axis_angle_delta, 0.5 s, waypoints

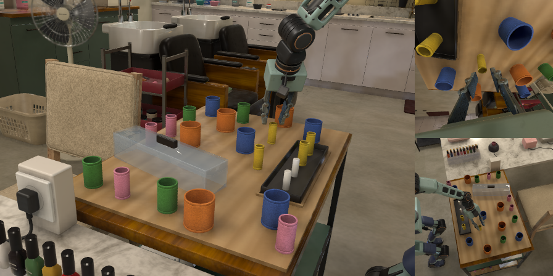R 517 -157 89, 22 -40 -89, 87 49 0, 38. Base. Camera 231 885 443, 40 -84 -37, -90 -44 4

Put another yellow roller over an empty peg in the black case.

position: 0.0 0.0 -3.2; rotation: 0.21 -0.95 0.22 0.1; gripper: 0.1
